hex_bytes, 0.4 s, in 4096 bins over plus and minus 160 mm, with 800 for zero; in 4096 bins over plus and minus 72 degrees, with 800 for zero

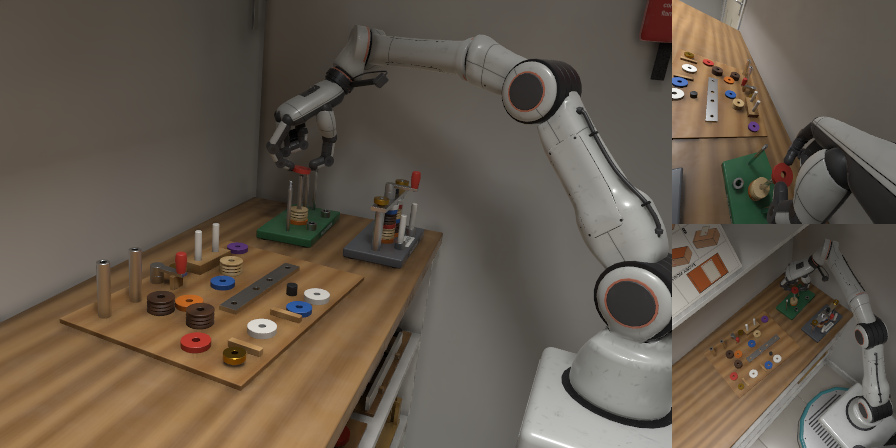R -49 280 1188, 1 100 0, -92 0 -40, 18, tips 24 39 155, 25 93 156, 9 64 89, -15 61 79, -31 59 72. Base. Camera 1276, 3 31 95, 100 -9 0

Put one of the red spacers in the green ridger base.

80080385F800800800FB5800800800800800800800800800800800800800800800800800800
